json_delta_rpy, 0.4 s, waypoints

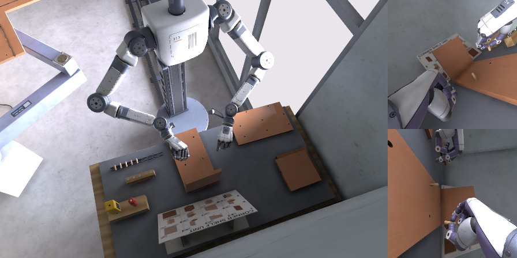R 564 -252 102, 69 -34 -63, 63 71 31, 0, tips 17 36 106, 19 54 108, 6 44 68, -10 41 61, -21 40 55. L 584 -36 67, 37 -41 -83, -67 50 -55, 0, tips 21 -44 81, 18 -48 124, 6 -43 74, -11 -41 66, -22 -39 60. Base. Camera 981 -389 1412, -38 20 -90, 45 89 0

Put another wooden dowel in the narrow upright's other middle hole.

{"right": {"position": {"x": 15.7, "y": 19.9, "z": -36.1}, "rotation": {"roll": -10.1, "pitch": 6.1, "yaw": 11.8}, "thumb": {"thumb_x": -0.1, "thumb_y": 2.8, "thumb_z": -1.1}, "index": {"index_x": 0.5, "index_y": -2.9, "index_z": -1.8}, "middle": {"middle_x": -0.1, "middle_y": 0.0, "middle_z": 0.4}, "ring": {"ring_x": -0.1, "ring_y": -0.2, "ring_z": 0.1}, "little": {"little_x": 0.1, "little_y": -0.3, "little_z": 0.4}}, "left": {"position": {"x": 0.1, "y": 0.3, "z": 0.1}, "thumb": {"thumb_x": 0.0, "thumb_y": -0.1, "thumb_z": 0.1}, "index": {"index_x": 0.1, "index_y": 0.3, "index_z": 0.2}, "middle": {"middle_x": 0.2, "middle_y": -0.5, "middle_z": 0.0}, "ring": {"ring_x": -0.1, "ring_y": -0.1, "ring_z": 0.0}, "little": {"little_x": -0.5, "little_y": 0.1, "little_z": 0.1}}, "base": {"forward": -0.1, "left": 0.0, "turn_left": 0.0}}
